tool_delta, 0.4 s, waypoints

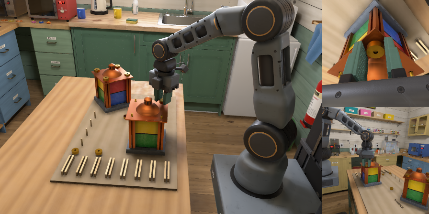R 30 470 839, 0 100 0, 79 0 -61, 28. Base. Camera 649, 3 52 86, 100 -5 0

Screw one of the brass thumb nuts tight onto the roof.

R500500500500500391500 B500500500
